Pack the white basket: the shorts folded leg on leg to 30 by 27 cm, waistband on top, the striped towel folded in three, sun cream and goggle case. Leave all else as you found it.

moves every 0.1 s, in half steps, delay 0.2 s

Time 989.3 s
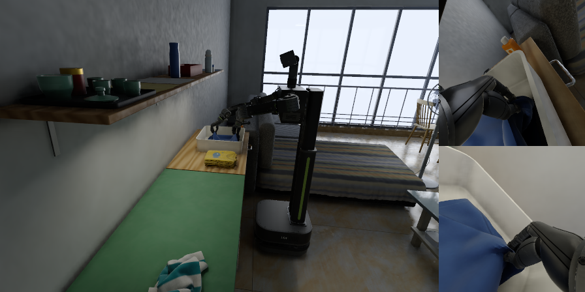C521 R492665762498600494400497491000t512530604i518543606m502543606r489538602l476539592e585601790 L542665753495600499519500402000t515466604i517453606m501456604r490460602l477459592e547594660

hold
hold
hold
R503502500500502500500 L503502500
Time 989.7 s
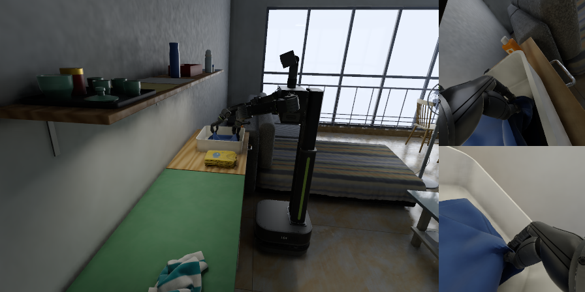C521 R492665762497600495400497491000t512530604i518543606m502543606r489538602l476539592e585601790 L542665753495600499519500402000t515466604i517453606m501456604r490460602l477459592e547595660

R504506505502506499500 L502506506500502500500e511518507
R504514512503510498500 L504514515e518534514
R505520519503514498500 L505520522500502497500e526546517
R506526523506518498500 L507526525501502494500e531550524
R507526525506518498500 L507528528501504494500e537550527
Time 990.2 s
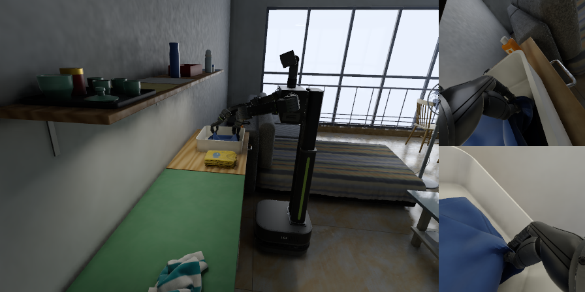C521 R492666763497600495400497493000t512530604i518543606m502543606r489538602l476539592e585602790 L542665754495600499519500402000t515466604i517453606m501456604r490460602l477459592e548596661

R507528525506520498500 L507528528501504494500e541548529
R507526525505518496500 L505528526502504496500e542546531
R506522521505516496500 L505524522e538538529
R505516516503512498500 L505518516502502499500e530528522
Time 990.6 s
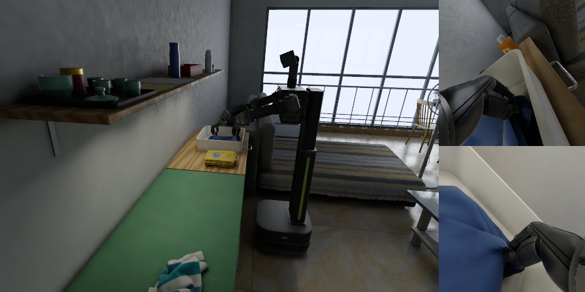C521 R493670767499600498400499503000t512530604i518543606m502543606r489538602l476539592e585603789 L543670759498600499517499401000t515466604i517453606m501456604r490460602l477459592e553604665

L505510509
hold
R503500500
hold
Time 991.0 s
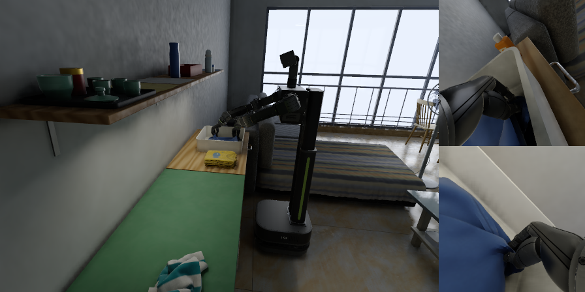C521 R493673770500600500400500510000t512530604i518543606m502543606r489538602l477539592e585605789 L543673762500600499516499401000t515466604i517453606m501456604r490460602l477459592e558609668

hold
R502498499t507541475i497476487m502488493r500501500l500502500 Lt504462474i498525487m503510495r500499500l499499500
Rt504524489i499491495m501499497r500508501l498508501 Lt501479489i499511494m502501498r499492501l499494501
Rt501498499i500510500m501513500r499517502l499520501 Lt498506499i500493499m502488501r499481501l498483501e507508502
Rt501485501i500518500m500513500r500521500l500521500 L500498497t498518500i500486499m502486500r499480500l500481500
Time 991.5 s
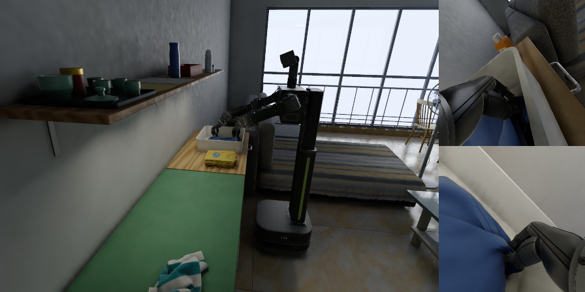C521 R494674770500600500401500510000t512530604i518543606m503544606r489539602l476540592e585605789 L543673762500600499516500401000t515466604i518453606m501455605r489460602l477459592e558609669

Rt501482500i499519499m500516499l501513499 Lt498521500i501486499m502484500r501485499l501487499
Ri499513499m500510499r501509498l501507499 Lt499517501m501491501l501491499
Rt500495500i500504500m500505500l501504500 Lt500506500i500497500l501495499
Rl501503500
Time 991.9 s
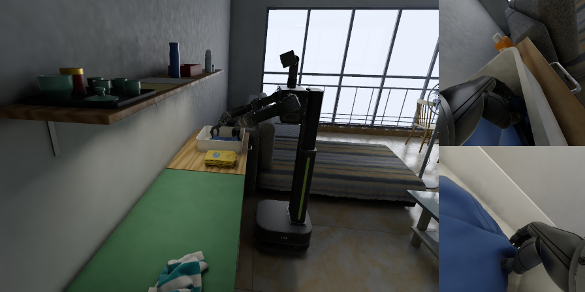C521 R494674770500600500401500510029t513518604i518561605m503560605r489560603l476561592e585605788 L543673763500600500516500401030t513481604i518439605m503439605r489439602l476440592e559610668

R500496497t500501500 Lt500499501m500501500
Ll500499500
Rt500501500 Lt500499500e507506502
R502496499 L502496499
R502496499
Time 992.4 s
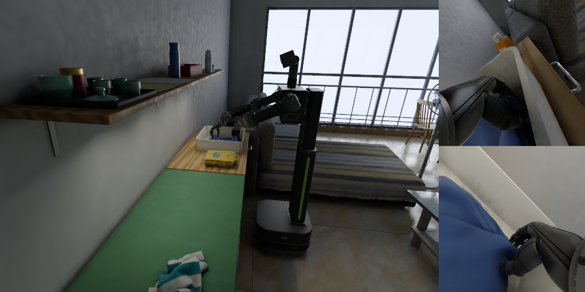C521 R493673770500600500401500510034t513516604i518562606m503562605r490562602l477564592e585605788 L543673762500600500516500401034t513484605i518438605m503438606r490438602l477436591e559610668

R502496499 L502496499
R500496497 L500496497
R500496497
R500496497
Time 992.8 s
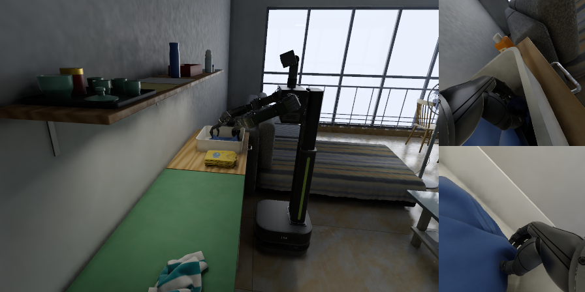C521 R493673770500600500401500510033t513516604i518562606m503562605r490562602l477564592e585604788 L543673763500600499516500401033t513483604i518438605m504438606r490438602l477436591e560611668

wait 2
R502482496 L502482496
R502464496 L500464497500498500500
R502440496 L499440496500496500500
R503422495 L499420493500492500500
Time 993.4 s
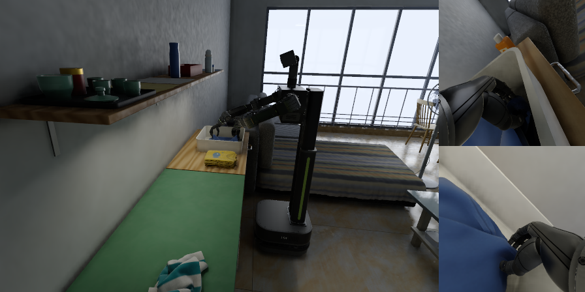C521 R493672770500600500401500510033t513516604i518562606m503562605r490562602l477564592e585604788 L543672762500600500516500401033t513483604i518438605m504438606r490438602l477436591e559611668

R505404496 L500404484500486500500
R512396499500502500500 L501396472500478500500
R520392502500504500500 L500394454500470500500
R529394508500506500500 L498394436500462500500
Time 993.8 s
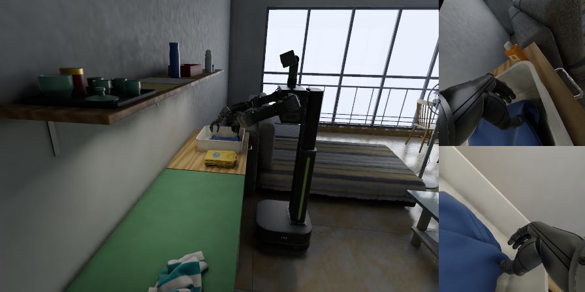C521 R493662770500600500401500510033t513517604i518562606m503562605r490562602l477564592e586600791 L542662762499600499519500402033t513483604i518438605m504438606r490438602l477436591e555607665

R536396510500506500500 L497398418500456500500e450452430
R543404512502506499500e530456535 L497402408500452500500e450442427
R546412513 L493412404500450500500e454436429
R547422514500504497500 L492422402499452498500e460428430
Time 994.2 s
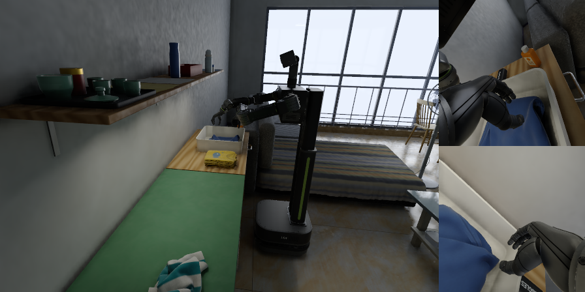C521 R496646771499600500401499513033t513517604i518562606m503562605r490562602l477564592e590594797 L542646754499600500536500407033t513483604i518438605m504438606r490437602l477436591e549602656

R545430515 L489430402499456498500e464416432
R545436515499502498500 L488436400499458498500e468404434
R544440517 L486442399499460498500e474398431
R545442515 L487444396499462498500e482394428
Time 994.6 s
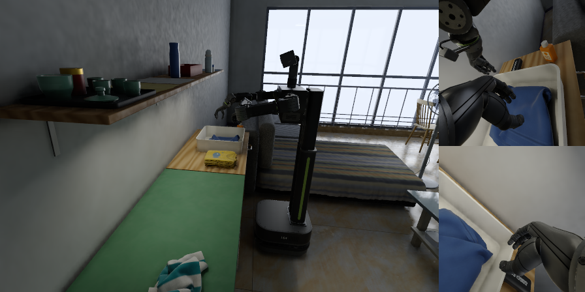C521 R504632774500600500401500516033t513517604i518562606m503562605r490562602l477564592e595588802 L540632738499600500561501421033t513483604i518438605m504438606r490437602l477436591e542592645

R546446517e523480513 L486446391499462498500e490384426
R549448517e542478521 L486448389499464498500e500372426
R552452520 L485452384499464498500e512370425
R553456522 L483456381499464498500e524366420
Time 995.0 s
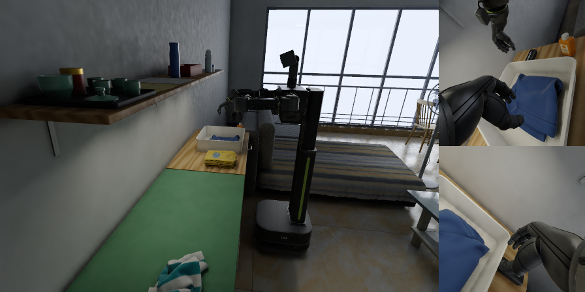C521 R511624776500600500401500516033t513517604i518562606m503562605r490562602l477564592e601584805 L538624722500600501576501435033t513483604i518438605m504438606r490437602l477436591e538576634

R554460524 L482460377499464498500e534380420
R554466524 L482466374497464500500e538402412
R551472523 L482472377499468498500e543422415
R547478521 L482478384498470497500e541444417
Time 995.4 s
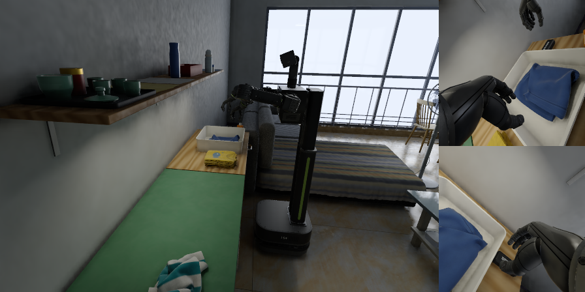C521 R518617780500600500401500516033t513517604i518562606m503562605r490562602l477564592e609580809 L535617704499600501587501450033t513483604i518438605m504438606r490437602l477436591e540556621

R542484518 L486484401498476497500e537464430
R534490514 L491490423499482498500
L494496451
hold
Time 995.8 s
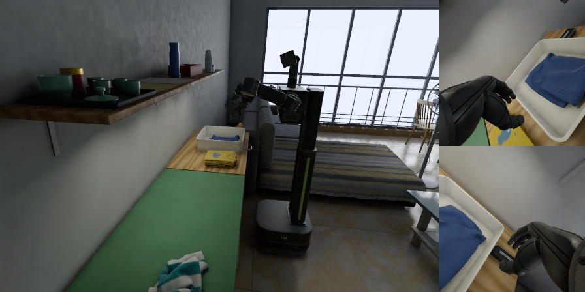C521 R526614784500600500401500516033t513517604i518562606m503562605r490562602l477564592e617577811 L533614687500600501593500464033t513483604i518438605m504438606r490437602l477436591e547546608

R504498499
L501498494
hold
hold
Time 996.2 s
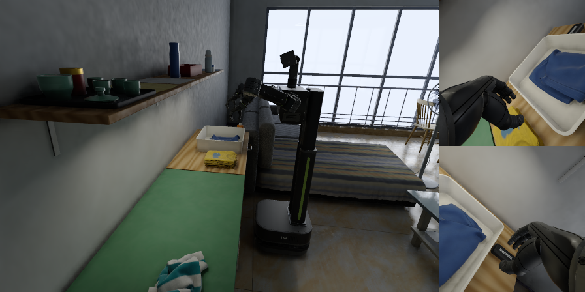C521 R527614784500600500401500516033t513517604i518562606m503562605r490562602l477564592e619577811 L532614683500600500594500467033t513483604i518438605m504438606r490437602l477436591e549545603

hold
B500502500
B499505500
L500500497 B499510500
L501500494500498500500 B498514500
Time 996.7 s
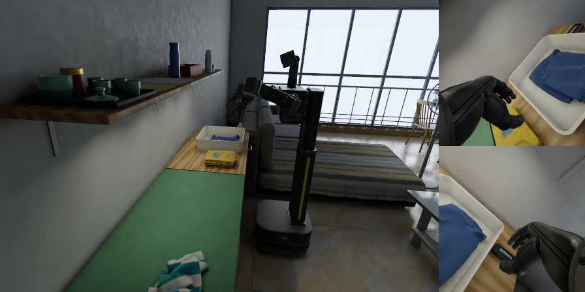C521 R527614784500600500401500516033t513517604i518562606m503562605r490562602l477564592e619577811 L532613683500600500594500467033t513483604i518438605m504438606r490437602l477436591e549545602

B498518500
B497522500
B497526500
B497530500
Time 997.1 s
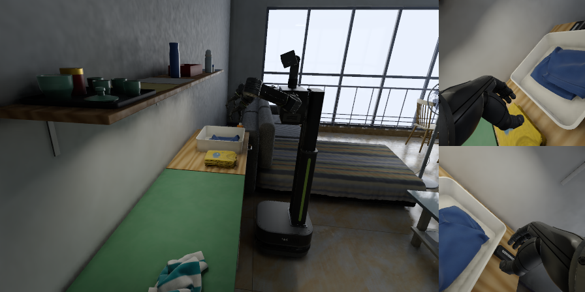C521 R527614779500600500401500516033t513517604i518562606m503562605r490562602l477564592e619577806 L532613677500600500595500468033t513483604i518438605m504438606r490437602l477436591e549545597

B496534500
B496538500
B495542500
B495545501
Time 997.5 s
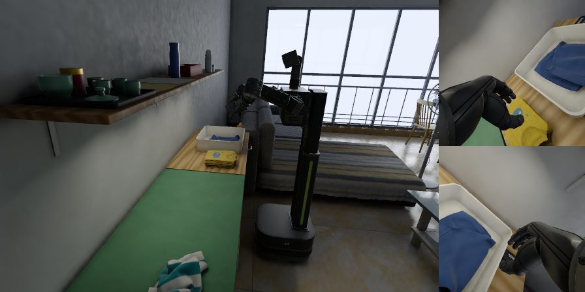C521 R527614769500600500401500516033t513517604i518562606m503562605r490562602l477564592e619577794 L531613667500600500595500468033t513483604i518438605m504438606r490437602l477436591e548545585

B494548501
B494551500
B494555500
B493558500
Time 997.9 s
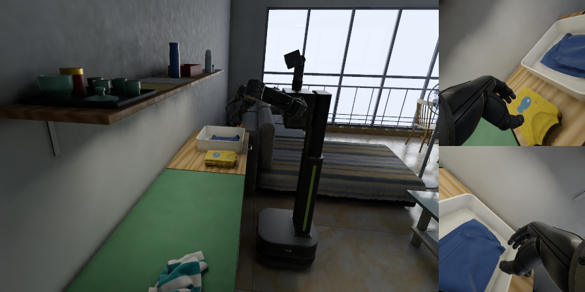C521 R526614749500600500401500515033t513517604i518562606m503562605r490562602l477564592e618577776 L531613647500600500595500468033t513483604i518438605m504438606r490437602l477436591e548545567

B493561500
B492563500
B492566501
B492568501
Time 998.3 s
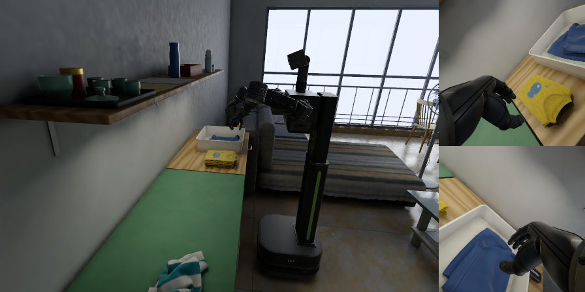C521 R525614725500600500401500516033t513517604i518562606m503562605r490562602l477564592e617577752 L530614624500600500595500468033t513483604i518438605m504438606r490437602l477436591e547545543

B492571500
B492572500
B491574500
B491575501
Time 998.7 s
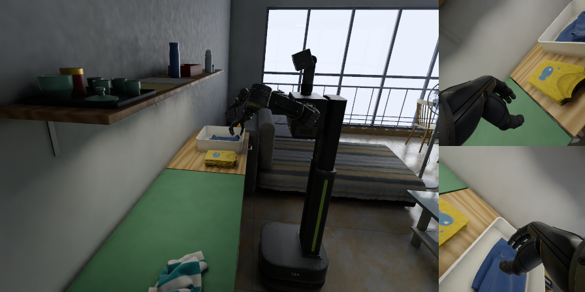C521 R524614697500600500401500515033t513517604i518562606m503562605r490562602l477564592e616577724 L529613596500600500595500468033t513483604i518438605m504438606r490437602l477436591e547545515

B491577500
B491578500
B491579500
B491580501
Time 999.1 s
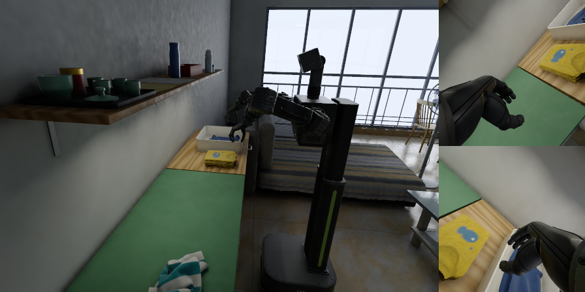C521 R524614666500600500401500515033t513517604i518562606m503562605r490562602l477564592e615577693 L528613565500600500595500468033t513483604i518438605m504438606r490437602l477436591e546545484

B491581501
B490581500
B490581500
B491580500
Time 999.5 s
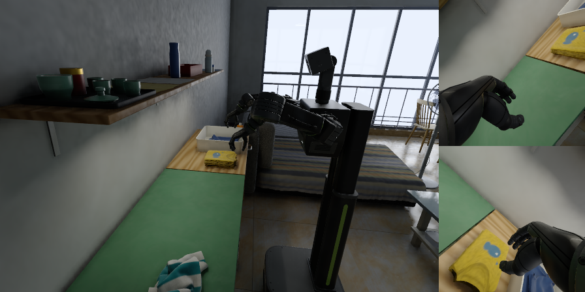C521 R522614637500600500401500515033t513517604i518562606m503562605r490562602l477564592e614577660 L527613536500600500595500468033t513483604i518438605m504438606r490437602l477436591e545545451

B491580501
B491579501
L502500499 B491579500
B491578500
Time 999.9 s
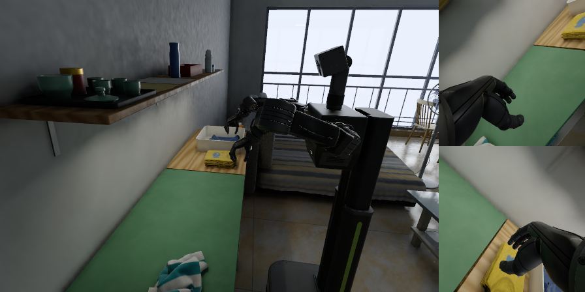C521 R521613600500600500401500515033t513517604i518562606m503562605r490562602l477564592e613577627 L526613498500600500595500468033t513483604i518438605m504438606r490437602l477436591e544545418

B491577500
B491575501
B491573500
B491571500
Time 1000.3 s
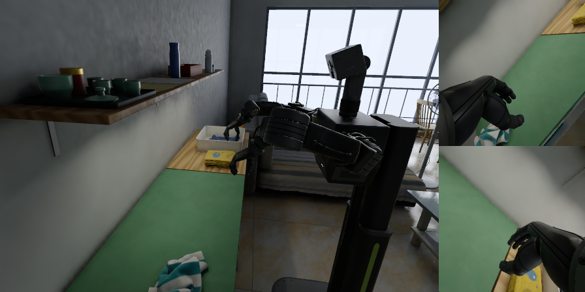C521 R520614571500600500401500515033t513517604i518562606m503562605r490562602l477564592e612577595 L525614470500600500595500468033t513483604i518438605m504438606r490437602l477436591e543545386

B492569500
B492567501
B493565501
B493562500
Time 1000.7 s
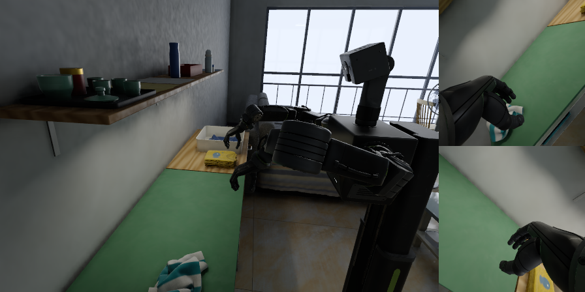C521 R520613538500600500401500515033t513517604i518562606m503562605r490562602l477564592e612577565 L525613436500600500595500469033t513483604i518438605m504438606r490437602l477436591e543545356

B493560500
B493557500
B494553500
B494550500
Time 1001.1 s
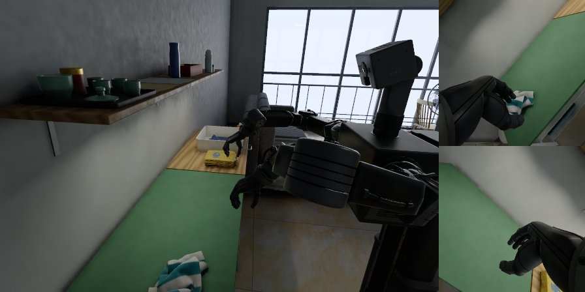C521 R519613515500600500401500515033t513517604i518562606m503562605r490562602l477564592e611577539 L524614413500600500595500469033t513483604i518438605m504438606r490437602l477436591e542545330

B494547500
B495544500
B496539501
B496536501
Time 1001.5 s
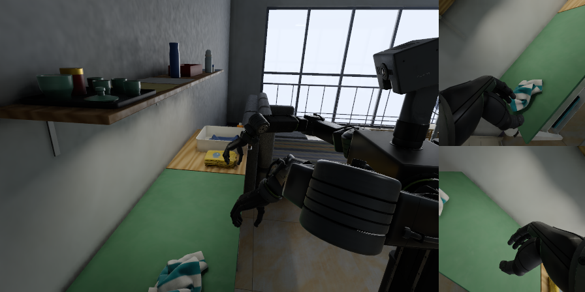C521 R518613493500600500401500515033t513517604i518562606m503562605r490562602l477564592e610577518 L524614391500600500595500469033t513483604i518438605m504438606r490437602l477436591e542545309

B496532500
B497529500
B497524500
B498520500
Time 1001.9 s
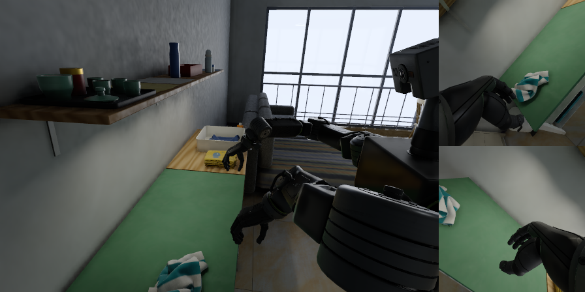C521 R518614475500600500401500515033t513517604i518562606m503562605r490562602l477564592e610577503 L523614373500600500595500469033t513483604i518438605m504438606r490437602l477436591e541545294

B498516500
B499512500
B499508500
hold
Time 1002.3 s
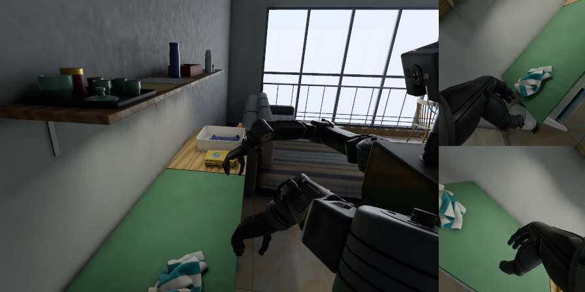C521 R518613466500600500401500515033t513517604i518562606m503562605r490562602l477564592e609577494 L523613365500600500595500469033t513483604i518438605m504438606r490437602l477436591e541545285

hold
hold
hold
hold
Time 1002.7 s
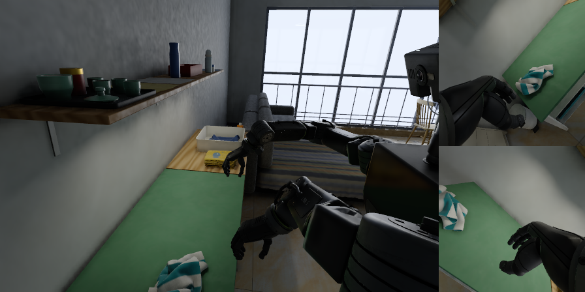C521 R518613464500600500401500515033t513517604i518562606m503562605r490562602l477564592e609577492 L523614363500600500595500469033t513483604i518438605m504438606r490437602l477436591e541545283

hold
R501508494501498502500t500498500i500501500m500501500r500502500l500502500 L489504486501500502500t500502500i500498500m500498499r500498500l500498500
R499518493501496504500t500493500i500507500m500507500r500507500l500506500 L473512473501502504500t500508500i500493500m500492499r500492500l500493500
R497536490501494507500t500488500i500512500m500512500r500512500l500512500 L453524453502504506500t500512500i500488500m500488500r500488500l501491500
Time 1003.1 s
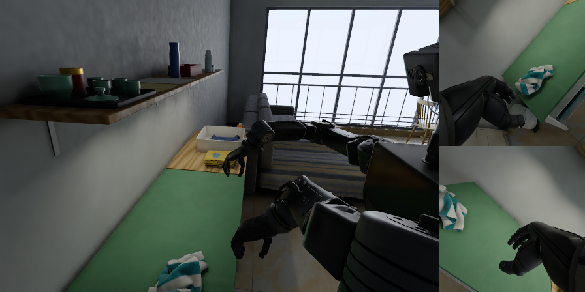C521 R518614465500600500401500515033t513517604i518562606m503562605r490562602l477564592e609577492 L523614363500600500595500469033t513483604i518438605m504438606r490437602l477436591e541545283

R493550485502492509500 L436534438505506509500
R490562480501490512500 L422546427504510512500
R487572477501488512500 L412556424504514512500e525552432
R485578474501488514500 L409564429506518513500e522552444
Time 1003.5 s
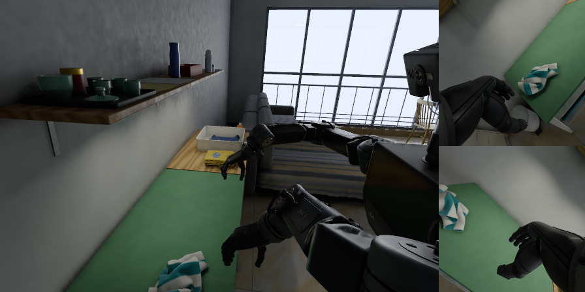C521 R517618464497600500401497512053t513507605i518572606m503573606r489573602l477575591e610578492 L517616358498600501594502467053t513493604i518427605m503428605r490427602l477427591e542549277

R482582474501488514500 L409570439506520513500
R481584472501488514500 L413576454506524513500
R481584469500486513500 L417580469506526513500
R480586468500486513500 L421586481506530513500
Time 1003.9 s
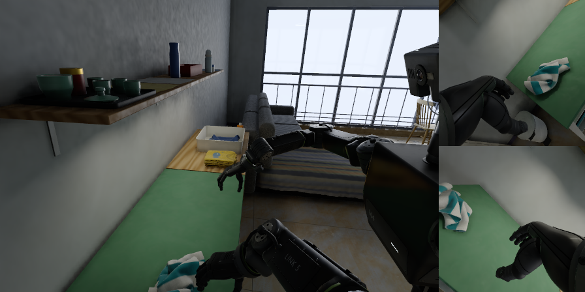C521 R514630460491600501401491506057t513505604i518574606m503574605r489575602l477576591e609581492 L503626348492600504591509459057t513495604i518426605m503426605r490425602l478426591e546557267

R477586465498486514500 L425592488508532514500
R475588461498488514500 L427598494510538513500
R473588460498488514500 L429604497510542513500
R472584458500488513500 L435604498509544511500
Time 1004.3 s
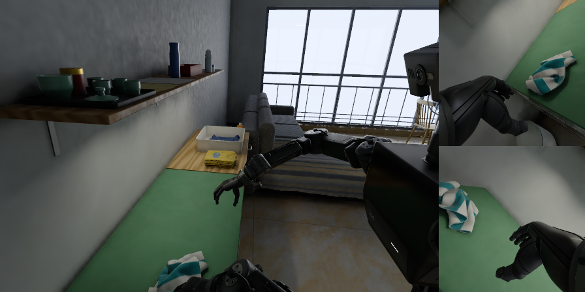C521 R510643456484599500401484499057t513505604i518574606m503574605r489575602l477576591e606587490 L490639344487599508583516447057t513496604i518426605m503426605r490425602l478426591e545565267

R472578461500490513500 L442600500507544509500
R477564467500492510500 L454584503508538507500
R482550474499494508500 L465564504507532505500
R491530482 L480538503
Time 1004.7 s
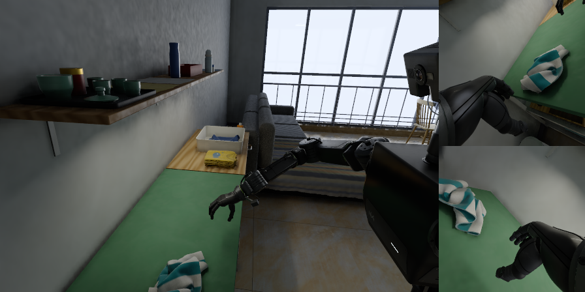C521 R505656450477597498403477493057t513504604i518574606m503574605r490575602l477576591e601596487 L479655344485597516568522430057t513496604i518426605m503426605r490425602l478426591e540574273

R497516490 L491520502502510503500
hold
hold
hold
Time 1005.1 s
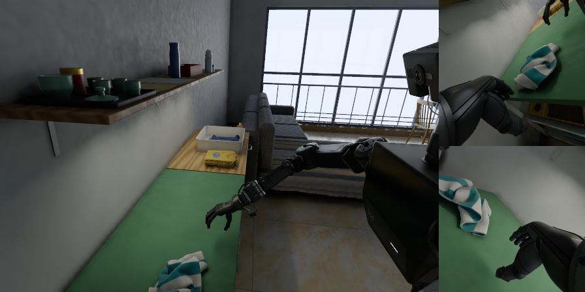C521 R502663446474597497404474490057t513504604i518574606m503574605r490575602l477576591e598601484 L474663344485597521557525422057t513496604i518426605m503426605r490425602l478426591e537579280

hold
hold
L508498504507500505500
L512500509513500510500
L518502514522502515500
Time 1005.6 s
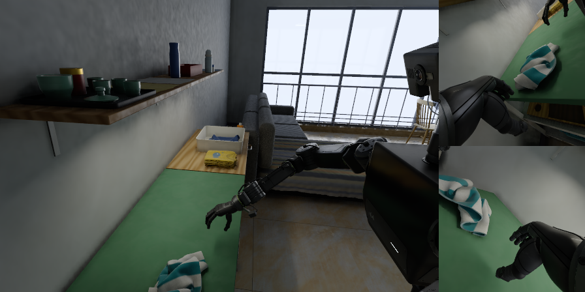C521 R502663446474597497404474490057t513504604i518574606m503574605r490575602l477576591e598601484 L474663344485597521557526422057t513496604i518426605m503426605r490425602l478426591e537580280

L521504517530502522500
L523506520535502526500
L523508523538500529500
L520510525538500529500
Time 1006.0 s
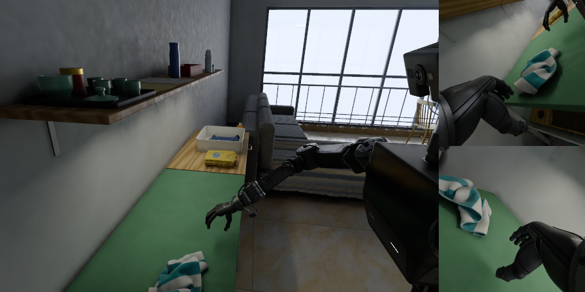C521 R503663446474597497404474490057t513504604i518574606m503574605r490575602l477576591e598601484 L476664347479593530554536424057t513496604i518426605m503426605r490425602l478426591e541589275

L518512526537500527500
L515516529533500525500
L515518532529500521500e541586529
Re493494501 L513518536522498515500e530570535
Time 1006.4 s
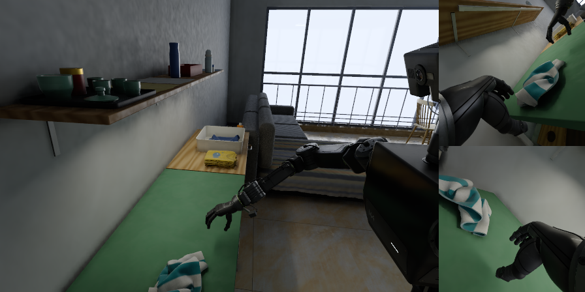C521 R503663446474597497404474490057t513504604i518574606m503574605r490575602l477576591e598601484 L478665352467582547547558433057t513496604i518426605m503426605r490425602l478426591e551607271

L512518539517498512500
L511520540
L508524542
L503528546
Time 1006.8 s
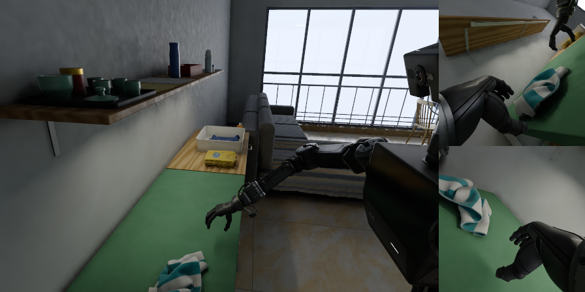C521 R502663446474597497404474490057t513504604i518574606m503574605r490575602l477576591e598601484 L480667357460571557541570442057t513496604i518426605m503426605r490425602l478426591e556618276

L499530547
L493528546
L490522546
L486514544
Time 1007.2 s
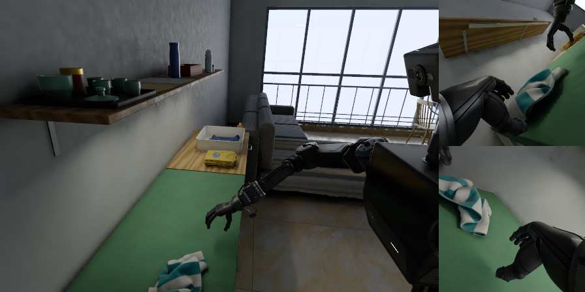C521 R502663446474597497404474490057t513504604i518574606m503574605r490575602l477576591e598600484 L480671364458569559540572443057t513496604i518426605m503426605r490425602l478426591e556623282

L482506545
L477502541
L476500537
L476498531
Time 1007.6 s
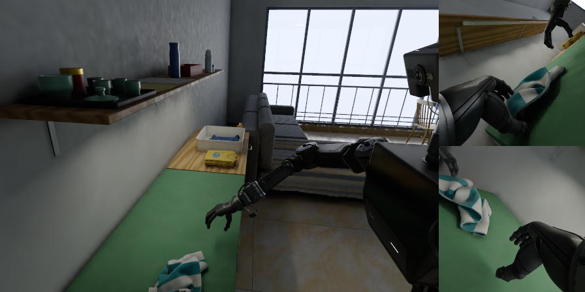C521 R502663446474597497404474490057t513504604i518574606m503574605r490575602l477576591e598600484 L478674372458569559540572444057t513496604i518426605m503426605r490425602l478426591e554625291

L480498523
L488498514
hold
hold
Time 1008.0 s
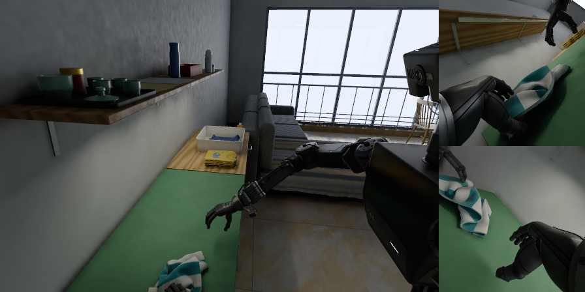C521 R502663446474597497404474490057t513504604i518574606m503574605r490575602l477576591e598600484 L474675377458569559540572443057t513496604i518426605m503426605r490425602l478426591e551624298

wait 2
L500498497
L496498495
L488496491
L483494488
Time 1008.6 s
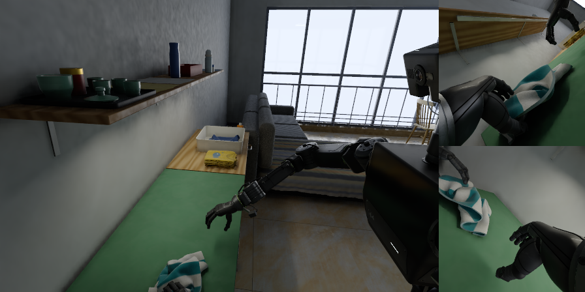C521 R503663446474597497404474490057t513504604i518574606m503574605r490575602l477576591e598600484 L473675378458569559540572443057t513496604i518426605m503426605r490425602l478426591e550624300

L479494483
L479492483
L483494485
L487496490
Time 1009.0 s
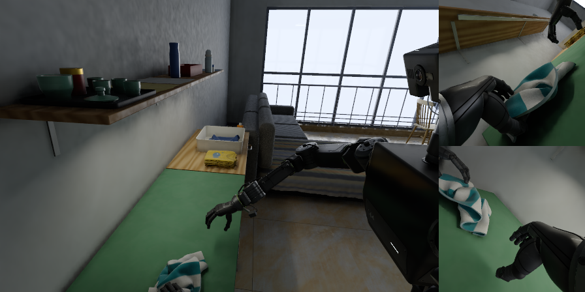C521 R502663446474597497404474490057t513504604i518574606m503574605r490575602l477576591e598600484 L471674377458569559540572443057t513496604i518426605m503426605r490425602l478426591e549623301

L492496493
hold
hold
hold
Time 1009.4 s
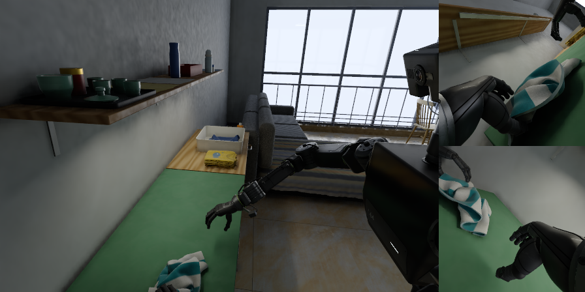C521 R502663446474597497404474490057t513504604i518574606m503574605r490575602l477576591e598600484 L468674375458569559540572443057t513496604i518426605m503426605r490425602l478426591e548621302

L503500498t500496500i500502500m500502500r500501500l499500500
L505500496t500493500i500506500m500505500r500505500l499506500
L505500493
L505500493t500494500i500506500m500505500r500505500l500505500
L505500493t500496500i500505500m500505500r500505500l500506500
